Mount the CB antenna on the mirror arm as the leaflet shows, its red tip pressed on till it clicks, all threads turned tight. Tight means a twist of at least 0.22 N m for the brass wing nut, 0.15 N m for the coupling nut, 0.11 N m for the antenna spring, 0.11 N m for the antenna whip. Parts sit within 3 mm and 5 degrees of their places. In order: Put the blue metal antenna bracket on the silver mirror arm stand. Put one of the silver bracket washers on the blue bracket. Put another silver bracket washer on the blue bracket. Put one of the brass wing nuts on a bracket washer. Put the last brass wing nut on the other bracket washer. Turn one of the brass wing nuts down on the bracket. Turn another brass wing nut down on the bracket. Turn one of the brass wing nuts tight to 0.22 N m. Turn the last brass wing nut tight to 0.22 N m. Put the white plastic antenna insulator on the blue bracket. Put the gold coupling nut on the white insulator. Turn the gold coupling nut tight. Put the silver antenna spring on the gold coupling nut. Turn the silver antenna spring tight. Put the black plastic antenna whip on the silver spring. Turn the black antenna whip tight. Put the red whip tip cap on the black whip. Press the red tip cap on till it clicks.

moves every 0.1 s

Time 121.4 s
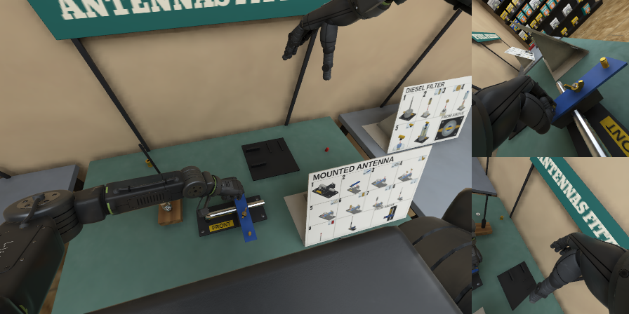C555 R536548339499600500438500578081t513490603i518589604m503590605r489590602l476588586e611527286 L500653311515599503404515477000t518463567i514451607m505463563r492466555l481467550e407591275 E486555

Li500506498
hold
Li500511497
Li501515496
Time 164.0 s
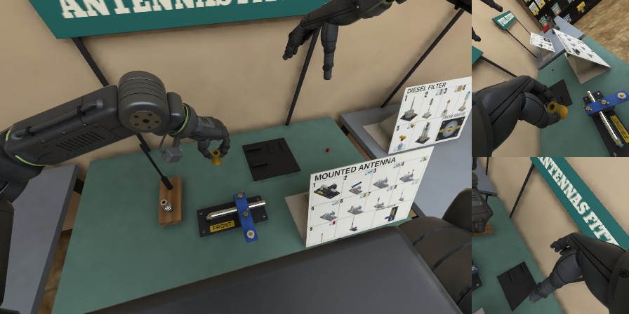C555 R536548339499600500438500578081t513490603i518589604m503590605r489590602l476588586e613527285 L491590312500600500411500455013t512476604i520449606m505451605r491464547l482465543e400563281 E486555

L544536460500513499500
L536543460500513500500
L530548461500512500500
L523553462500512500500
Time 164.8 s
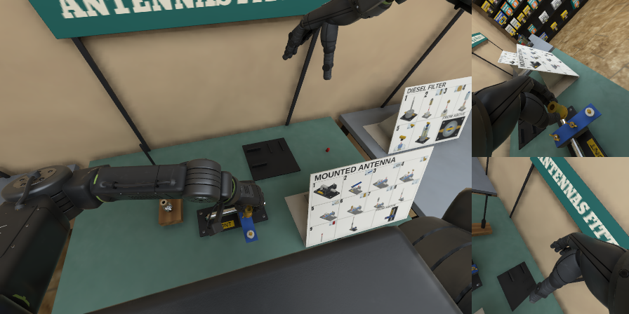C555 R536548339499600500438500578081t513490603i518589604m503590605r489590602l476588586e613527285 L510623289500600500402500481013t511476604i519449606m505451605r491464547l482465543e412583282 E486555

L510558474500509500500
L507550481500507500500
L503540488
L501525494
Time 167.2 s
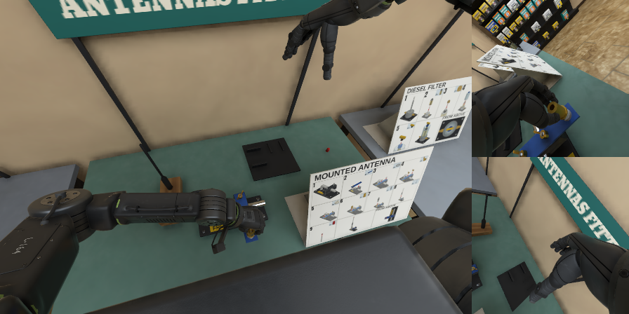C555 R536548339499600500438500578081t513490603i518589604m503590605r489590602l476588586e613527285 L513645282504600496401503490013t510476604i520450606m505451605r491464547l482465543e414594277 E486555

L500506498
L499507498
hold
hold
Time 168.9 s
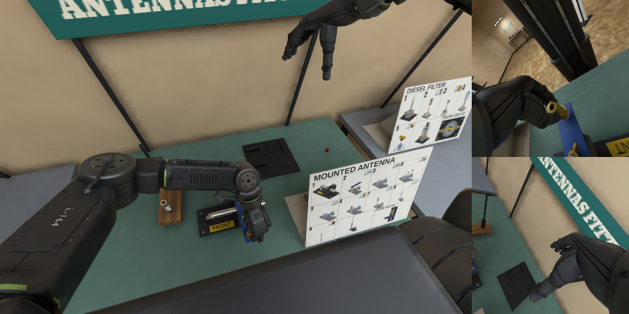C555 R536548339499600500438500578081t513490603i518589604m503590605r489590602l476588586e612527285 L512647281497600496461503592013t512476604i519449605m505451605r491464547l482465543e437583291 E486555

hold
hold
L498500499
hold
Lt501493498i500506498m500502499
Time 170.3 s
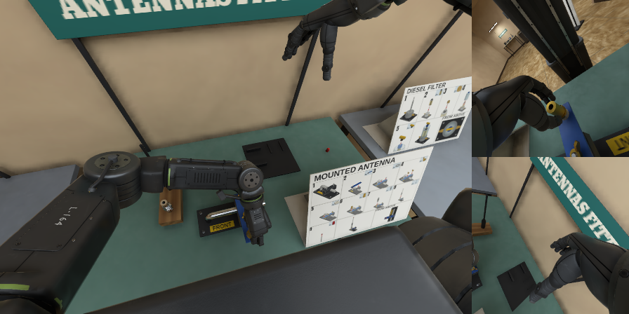C555 R536548339499600500438500578081t513490603i518589604m503590605r489590602l476588586e613527285 L512648281497600496464503593030t512482604i519440605m505438605r491465550l482466546e439583292 E486555

L499500498504488501500m500501500r500500503l500500503
L499501498510466502500m500501500r500500502l500500501e473492499
L499502498513445504500l500500501
L500500498513432506500r500500502l500500501
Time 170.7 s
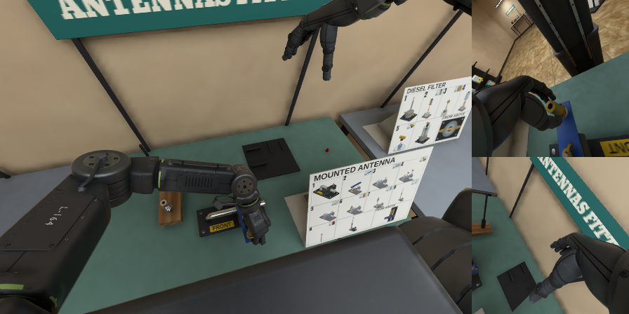C555 R536548339499600500437500578081t513490603i518589604m503590605r489590602l476588586e612527285 L512648282494600503439494579030t512482604i520439606m505439605r491466554l482467548e433581292 E486555

L501499498509427508500
L503498498506426509500r500500501l500500501
L504498499503425510500
L504498501501424510500
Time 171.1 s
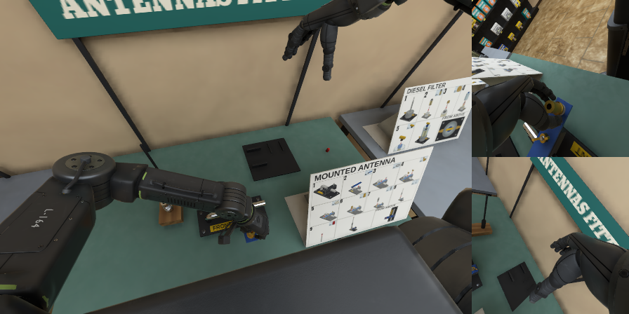C555 R536548339499600500437500578081t513490603i518589604m503590605r489590602l476588586e613527285 L512648281479598501403479510030t512482604i520439606m505439605r491466555l482467550e427582290 E486555

L502498503499423511500e512529488
L500499504496424510500e522506503
L499500504494424510500l501500500e529482517
L498500504492425508500e532466524
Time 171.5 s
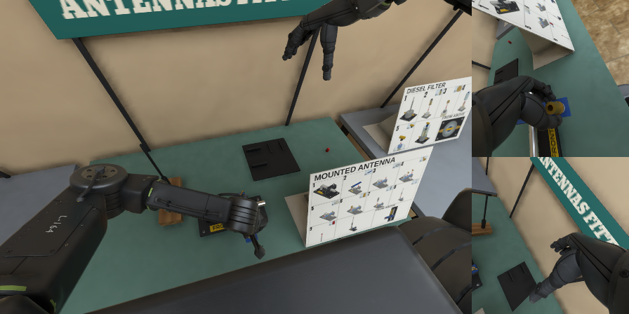C555 R536548339499600500438500578081t513490603i518589604m503590605r489590602l476588586e613527286 L512648282477594475432466435030t512482604i520439606m505439605r491466555l482467550e432586289 E486555

L496500504492425506500e528470519
L495499503495425503500e523473515
L494499500497425501500e522474512
L493499499500425501500e524471512
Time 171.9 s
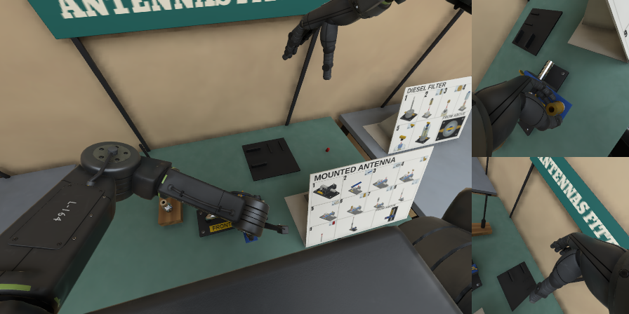C555 R536548339499600500438500578081t513490603i518589604m503590605r489590602l476588586e612527285 L512648282503591458503458409030t513482604i520439606m505439605r491466555l482467550e440577294 E486555

L493499498500424501500e525473510
L494499497500425501500e523479507
L496499498500438501500e517487504
L497500498500461501500e510493502
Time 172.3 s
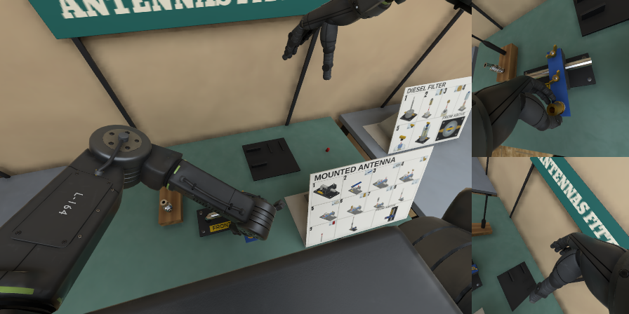C555 R536548339499600500438500578081t513490603i518589604m503590605r489590602l476588586e612527285 L511648282532591473569458441030t513482604i520439606m505439605r491466555l482467550e447569297 E486555

L498500499500481500500
hold
hold
hold
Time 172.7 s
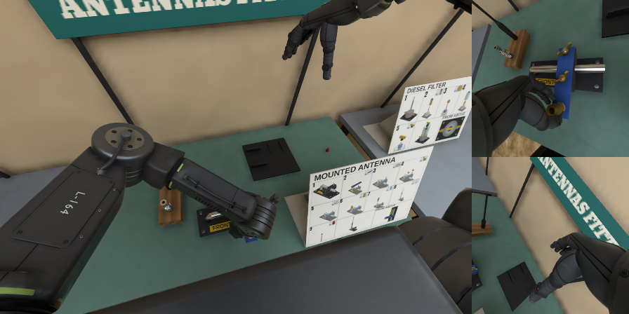C555 R536548339499600500438500578081t513490603i518589604m503590605r489590602l476588586e612527285 L511648282536591479578458454030t512482604i520439606m505439605r491466555l482467550e448569297 E486555

Lt500501500i500504500m500503500
Li500506500m500508500
Li500506500m500505500
Li500506500m500505500
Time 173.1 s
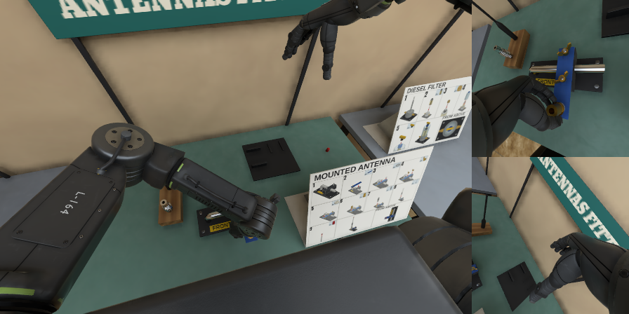C555 R536548339499600500438500578081t513490603i518589604m503590605r489590602l476588586e612527285 L511648282536591479578458453025t512483604i520445606m505445605r491466555l482467550e448569297 E486555

Lt500497500i500502500m500501500
Lt501487498i499506498m500505498r500500499l500500499
Lt500495500i500502500m500503500r501500500l500500501
Lt501494499i500504499m500503499l500501500
Lt502483495i499509497m499509496r500500498l500500499
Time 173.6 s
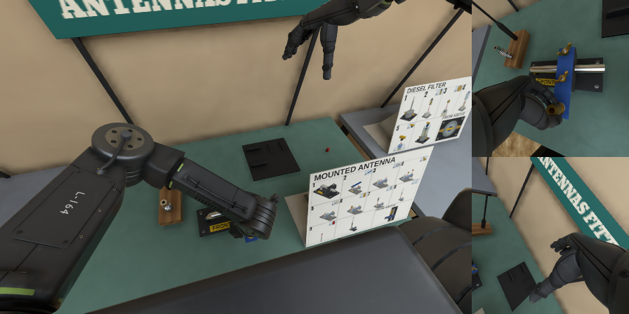C555 R536548339499600500438500578081t513490603i518589604m503590605r489590602l476588586e612527285 L511648282536591479578458453020t512480604i520449605m505447605r492466555l482467550e448569297 E486555

Lt503472489i498514494m499514493
Lt503470489m499515493l501500498
Lt503470488i498512495m500516492r500500498l501500498
Lr500500498
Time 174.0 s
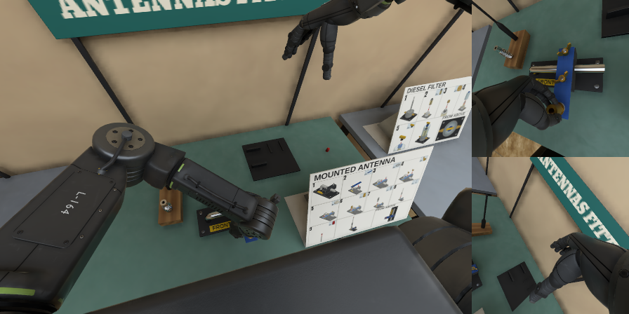C555 R536548339499600500438500578081t513490603i518589604m503590605r489590602l476588586e612527285 L511648282536591479578459453016t513479604i521452604m506447605r492466552l483467547e448569297 E486555

Lt502478493i498507498m500513495r500500498l500500498
L499499498500504500500r500500498l500500498
L501499499500523500500t502474490i497508497m498514493r500500498e497503499
L502499500500546499500t503471489i497511496m498516493r500500498l500499498e489507498
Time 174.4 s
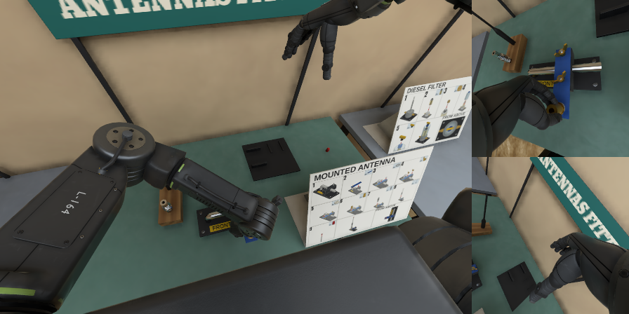C555 R536548339499600500438500578081t513490603i518589604m503590605r489590602l476588586e612527285 L511648282532591475572459444017t514478604i520451605m506447605r492466550l482467545e448569297 E486555

L503500500499564499500t502471488m498516492r500500498e480514496
L503500499499572499500i498512495r500499498l500499498e477521493
L503500498499575499500i498513495m500516492e475528489
L503500498500575499500t498473488l500499499e479521491
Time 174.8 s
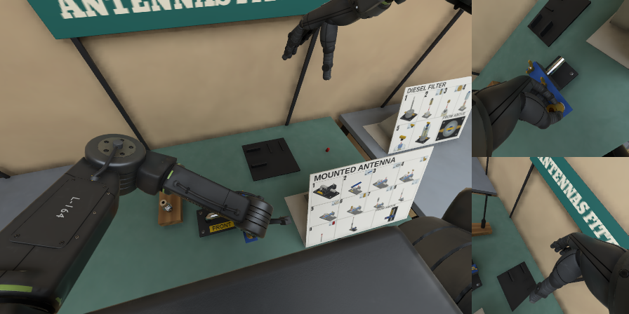C555 R536548339499600500437500578081t513490603i518589604m503590605r489590602l476588586e612527285 L512648282504591458511458410015t517477604i519450605m503448605r492465548l482466543e442574295 E486555

L503500497500576499500e486510495
L503500496500576500500t496473489r499499499e491501499
L502500495499576500500e494499500
L501500495499576500500e496501499
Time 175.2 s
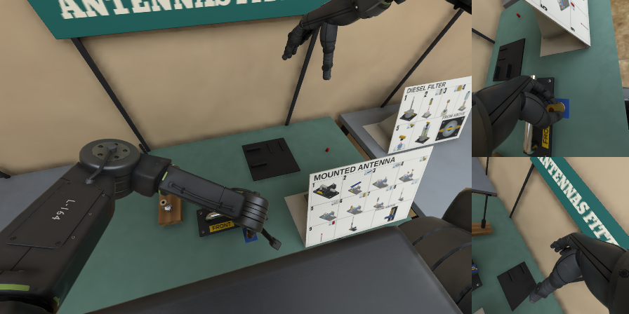C555 R536548339499600500438500578081t513490603i518589604m503590605r489590602l476588586e612527285 L513648282471591470439458432015t517477604i519450605m503448605r491465547l482465543e439576295 E486555

L500500494499575500500t495474489r500499499e497504498
L499500494499575500500e498508497
L498500494499575500500t493475489e500512495
L497500495499576501500e503514495
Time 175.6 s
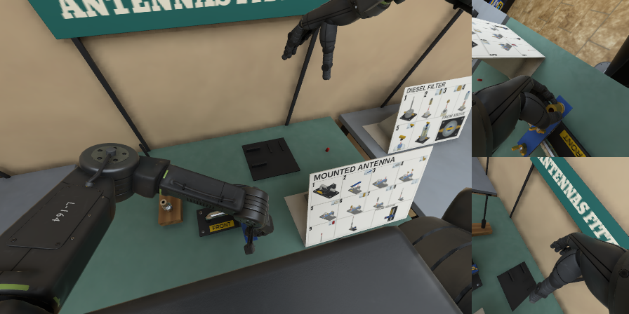C555 R535548339499600500438500578081t513490603i518589604m503590605r489590602l476588586e612527286 L513648281458591501409458501015t515477604i519450605m503448605r491464547l482465543e438579294 E486555

L496500495499576501500e505517493
L496500496499576501500e506520492
L495501497499576501500e507522490
L495500498500575501500t495473489m501517492e509522489
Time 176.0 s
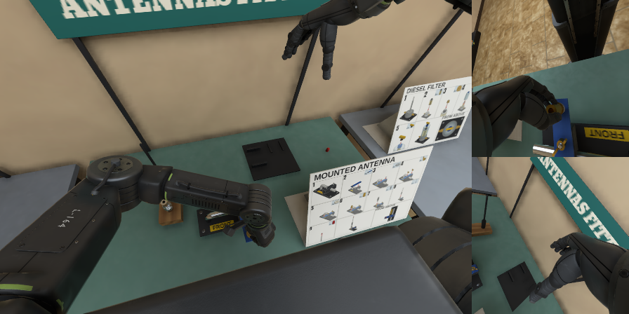C555 R536548339499600500438500578081t513490603i518589604m503590605r489590602l476588586e613527286 L512648281474591532441459569016t513477604i519451605m503448605r491464547l482465543e440585292 E486555

L495500499501576502500e512508497
L495500500501576502500e515492506
L496500501501576501500i499512495m504517491e518477513
L497500502501576501500e518470515
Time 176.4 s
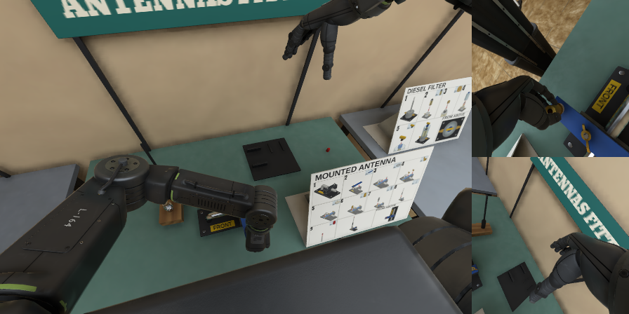C555 R536548339499600500438500578081t513490603i518589604m503590605r489590602l476588586e613527286 L512648281507591541513458590015t513477604i519452605m500448605r491464547l482465543e444585292 E486555

L498500502501576501500
L498500502501572501500t495473489m504518491
L499500500501552501500
hold
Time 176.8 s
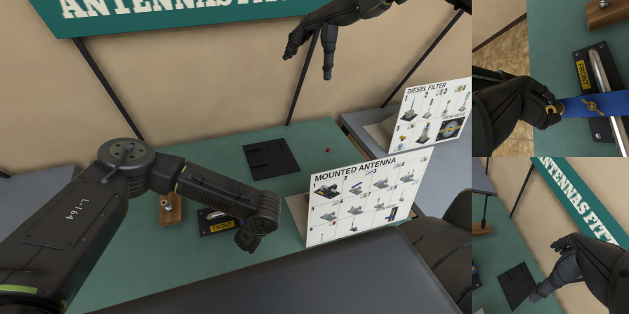C555 R536548339499600500438500578081t513490603i518589604m503590605r489590602l476588586e613527285 L511648281532591527569459559015t512478604i520453604m502448605r491464547l482465543e448576295 E486555

Lt494472488i498510496m502517491
hold
Lt494473489i498509496m502517492
L502499496501501499500
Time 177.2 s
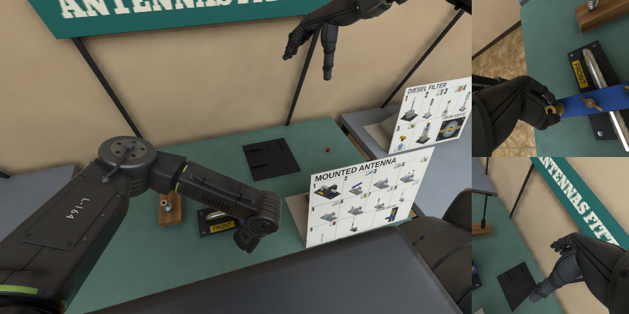C555 R536548339499600499438500578081t513490603i518589604m503590605r489590602l476588586e613527285 L511648281532591525572459556015t510478604i519453604m502448604r491464547l482465543e449575295 E486555

Lt496473489m503518491
hold
L502500497m502517492
hold
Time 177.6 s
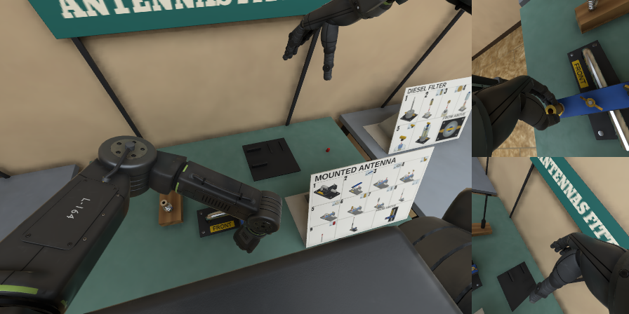C555 R536548339499600500438500578081t513490603i518589604m503590605r489590602l476588586e613527285 L511648281532591525573459555016t508478604i520453604m507447605r491464547l482465543e449575295 E486555

Lm499516493
Lt500486496i499504498m496509496
Lt503501500i500499500m497502499
Lt503502500i500498500m499500499
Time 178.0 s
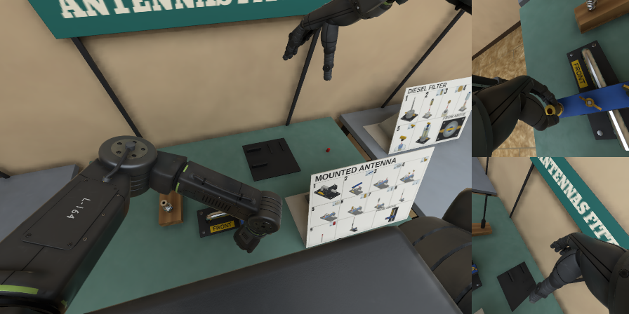C555 R536548339499600499438500578081t513490603i518589604m503590605r489590602l476588586e613527284 L511648281532591525573459555017t508479604i520452604m506446605r491464547l482465543e449575295 E486555

Lt502502500i500498500m499499500
Lt500502500i500498500m499498500
Lt500502500i500499500m500497500
Lt501504500i500492500m500495500r500501503l500500501
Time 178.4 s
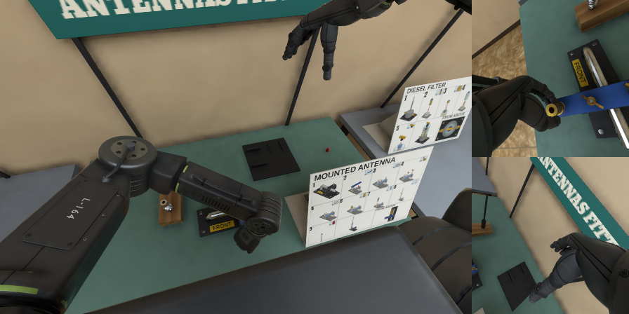C555 R536548339499600500438500578081t513490603i518589604m503590605r489590602l476588586e613527285 L511648281533591526572458555023t509481604i520448605m506443605r491464547l482465543e448575295 E486555

Lt502502500i500490500l500502505
Lt503500500i499489500r500502506l500501504
Lt502499501i500495501l500501502
L499499498500487500500i500500501r500500503l501501502
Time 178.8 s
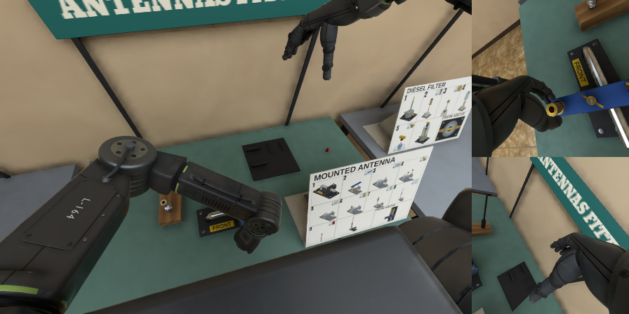C555 R536548339499600500438500578081t513490603i518589604m503590605r489590602l476588586e612527285 L511648281533591526572458555031t512483604i520438605m506440605r492466553l481467547e448575295 E486555

L501499497500465500500r500500502l501501502
L502500496500444500500t501499500i500502500r500500502
L504500496500432500500
L504500497500427500500r500500501l500500501
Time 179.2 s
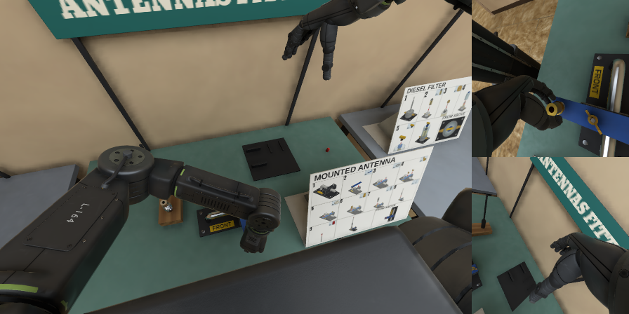C555 R536548339499600500438500578081t513490603i518589604m503590605r489590602l476588586e612527285 L512648281513591540529458586029t513482604i520440605m506440605r492466555l482468549e446580293 E486555

L504499498500426500500r500500501
L504499499501426500500l500500501
L504500500501426499500e487510494
L504500501501426499500e490496501
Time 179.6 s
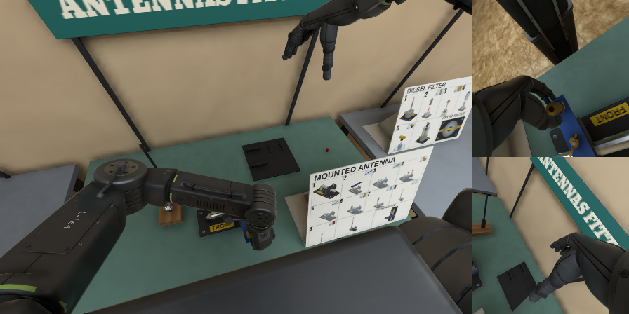C555 R536548339499600500438500578081t513490603i518589604m503590605r489590602l476588586e613527285 L512648281478590537455457578029t513481604i520440605m506440605r492466555l482468550e442587290 E486555

L503500502500426499500e491487506
L503499503500425499500
L502499504500425499500e489498500
L500499504500425499500e490501498
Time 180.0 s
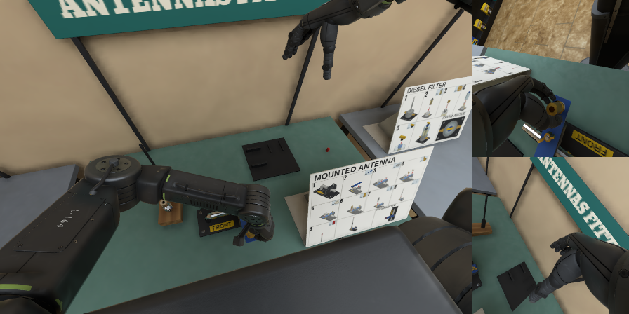C555 R536548339499600500438500578081t513490603i518589604m503590605r489590602l476588586e612527285 L513648281458590509411457518029t513481604i520440605m506440605r492466555l482468550e439584291 E486555

L499500504500426499500e492496500
L498500503500426499500e496490504
L497500503500426499500e501484507
L497499503501425499500e507477511
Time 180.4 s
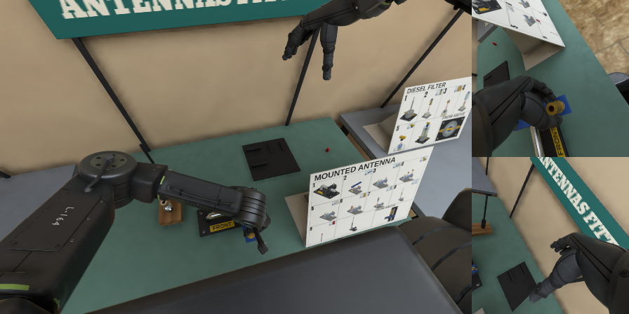C555 R536548339499600500437500578081t513490603i518589604m503590605r489590602l476588586e613527285 L512648282466591475427458446029t513481604i520440605m506440605r492466555l482468550e437582292 E486555

L496499503501425500500e508482509
L495499502501425500500e508493504
L494499501500425500500e509495503
L494499499500426499500e515486506
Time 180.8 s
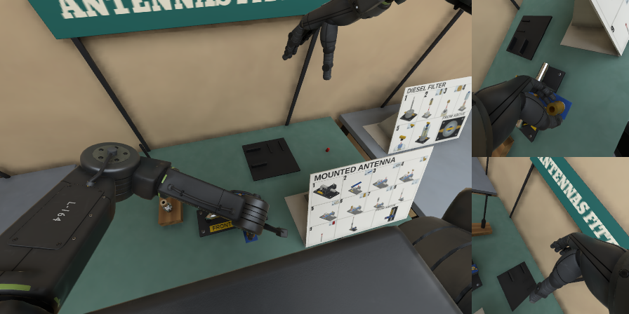C555 R536548339499600500438500578081t513490603i518589604m503590605r489590602l476588586e612527285 L512648282496591458492458410029t513481604i520440605m506440605r492466555l482468550e439578294 E486555

L494500498501426500500e521476510
L494500497501425500500e524474510
L495500497501425500500e523477508
L496499497500438500500e518486504
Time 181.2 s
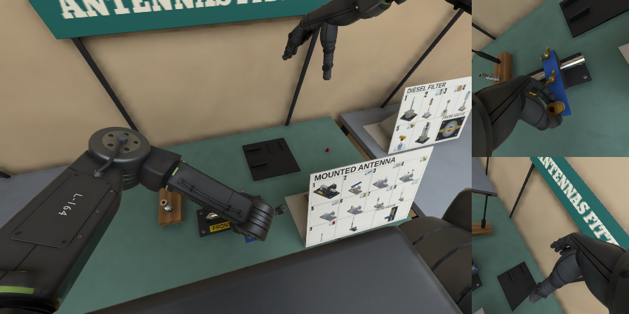C555 R536548339499600500438500578081t513490603i518589604m503590605r489590602l476588586e612527285 L511648282529591470562458433029t513481604i520440605m506440605r492466555l482468550e446571297 E486555

L497499497500460501500e511492502
hold
hold
hold
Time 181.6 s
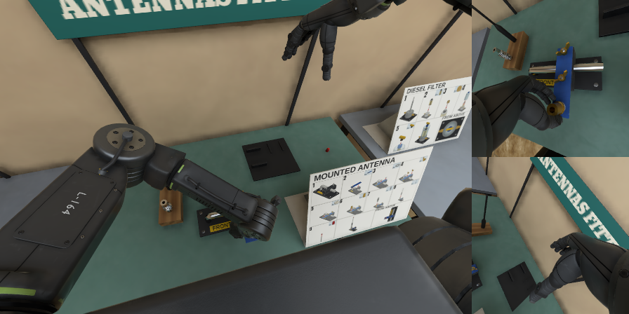C555 R536548339499600500437500578081t513490603i518589604m503590605r489590602l476588586e613527285 L511648282535591478577459451029t513482604i520440605m506440605r492466555l482468550e448569297 E486555

hold
Lt500497500i500503500m500502500
Lt500495500i500505500m500508500
Li500505500m500507500
Lt500501500i500506500
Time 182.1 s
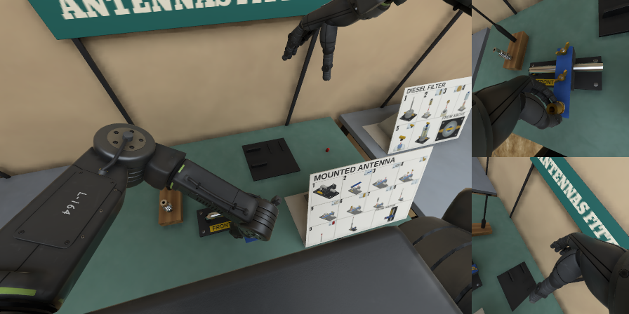C555 R536548339499600500438500578081t513490603i518589604m503590605r489590602l476588586e612527285 L511648282535591478576459451022t513480605i520445605m506446605r492466555l482468550e448569297 E486555

Lt500499500i500504500
Lt501488497i499505498m500504498r500500499l500499499
Lt502475492i498509496m499509496r500500497l501500498
Lt503468487i498512495m499513494
Ll501500498
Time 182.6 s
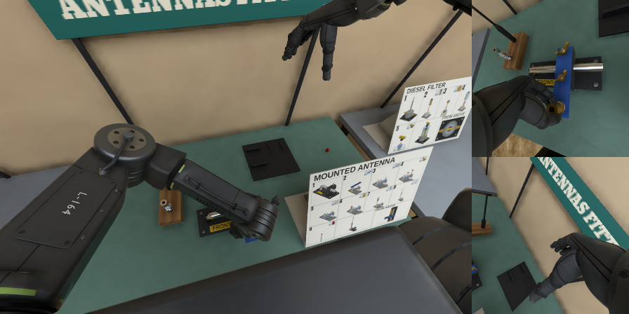C555 R536548339499600500438500578081t513490603i518589604m503590605r489590602l476588586e612527285 L511648282535591478577459450018t512478604i519448604m505447605r492466553l482467548e448569297 E486555

Li499512496m499515493r500500498l501500498
Lr500500498
Lt504473489i498510496m500513494r500500498l500500498
L499499500500504499500t504471488i497512496m501513494r500500498l500500498
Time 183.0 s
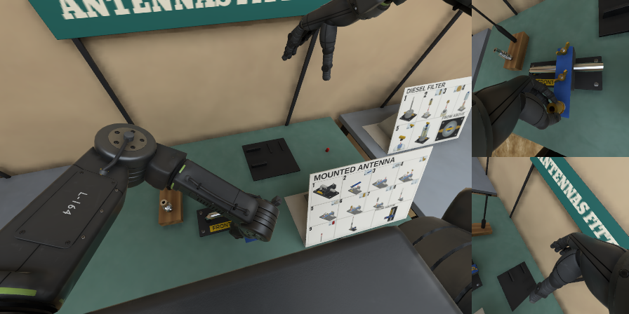C555 R536548339499600500438500578081t513490603i518589604m503590605r489590602l476588586e612527286 L511648282534591478577459450016t512477604i520448604m504448604r492466551l483467546e449569297 E486555

L500499501499523499500r500500498e494504499
L502500503499546499500r500500498l500499498e486509498
L503500503499564499500i498513495r500499498e480516495
L504500502499572499500e476523492
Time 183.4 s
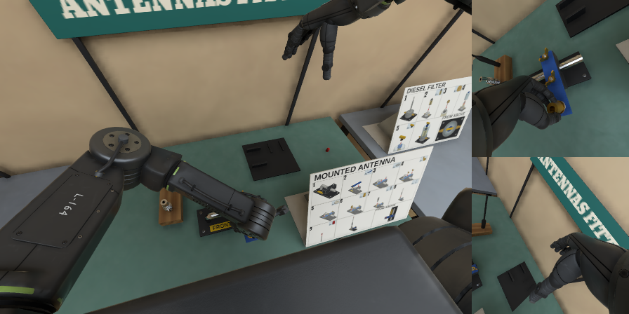C555 R536548339499600500438500578081t513490603i518589604m503590605r489590602l476588586e613527286 L512648282519591463544459420017t512477604i519448605m504448604r492466548l482466544e446571297 E486555

L505500501500575499500e476526490
L506500500500575499500t502478492i499509497m500510496r500499499l500499499e480519492
L506500498500575499500t502479493m500509496e486508496
L505500497499575499500e492500499
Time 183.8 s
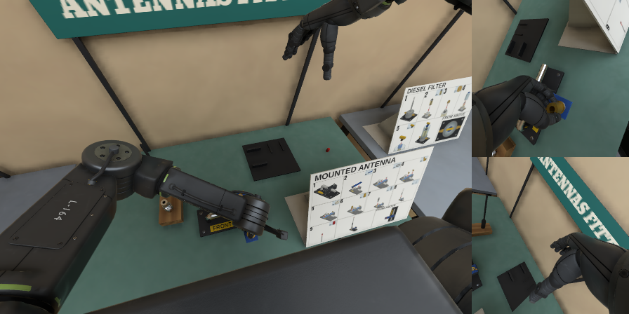C555 R536548339499600500438500578081t513490603i518589604m503590605r489590602l476588586e613527285 L513648282485591461469459414017t512477604i520448605m504448604r492465547l482465543e441577294 E486555

L504500496499575500500t503476491i499510496m501510495r499499499e495498500
L504500495499575500500t502479493i499509497m501509496e496501499
L503499493499575500500e498504498
L502499492499575500500t502476491i498510497m500510496e500508497
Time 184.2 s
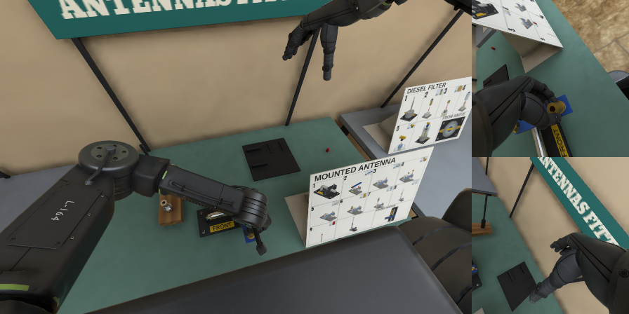C555 R536548339499600500438500578081t513490603i518589604m503590605r489590602l476588586e613527285 L513648282461591485416458467017t512477604i520448605m505448604r491464547l482465543e439577294 E486555

L500499492499575500500t503473489i498511496m500512495e502511496
L499500492499575500500t503471488i497513496m500514494e503514495
L497500492499575501500i497513495e505518493
L496500492500575501500e506523490
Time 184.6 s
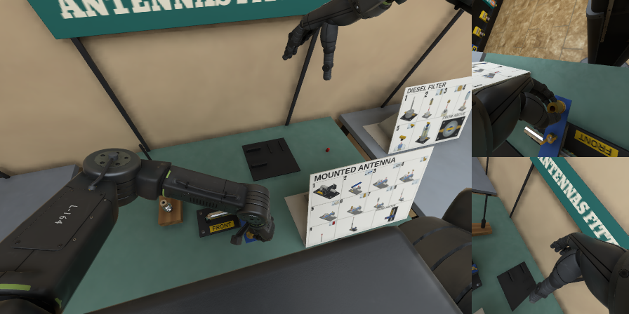C555 R536548339499600500438500578081t513490603i518589604m503590605r489590602l476588586e612527285 L513648281463591520419458541017t512477604i519448605m505448604r491464547l482465543e439581292 E486555

L495500493500575501500e507525488
L493500494500575502500e509521490
L492500495500576502500
L492500497501576502500
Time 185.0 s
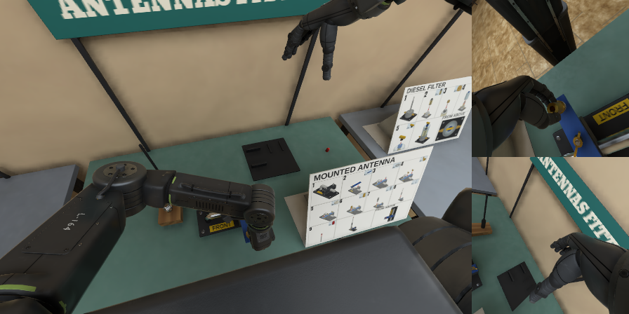C555 R536548339499600500438500578081t513490603i518589604m503590605r489590602l476588586e612527285 L512648281491591541478458588017t512477604i519448604m505448604r491464547l482465543e441588289 E486555

L492500498501576502500e517476513
L492500500501575502500e518470515
L492500501501575502500e518467515
L493500503501571502500
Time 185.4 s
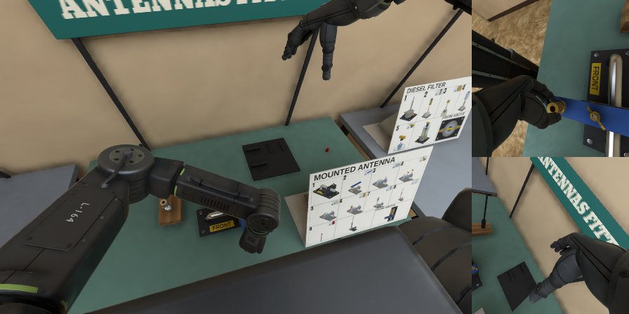C555 R536548339499600500438500578081t513490603i518589604m503590605r489590602l476588586e612527286 L512648281525591534551458575017t513477604i519448604m505448604r491464547l482465543e446580294 E486555

L494500502501551501500
L496499502502529501500
hold
hold
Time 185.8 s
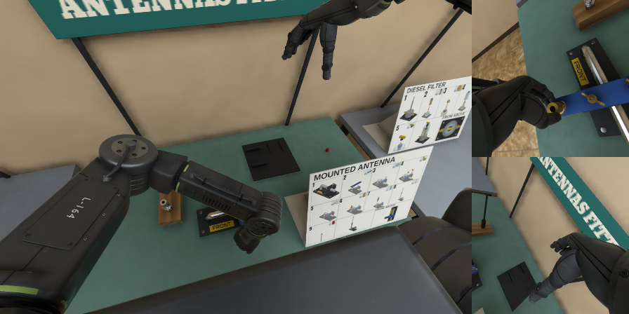C555 R536548339499600500438500578081t513490603i518589604m503590605r489590602l476588586e612527286 L511648281534591524575459552017t513477604i519448604m505448604r491464547l482465543e448575296 E486555

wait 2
Lt501484495i499506498m500507497
Lt501500500i500501500m500501500
Lt500501500i500499500m500499500
Lt500501500i500499500m500498500
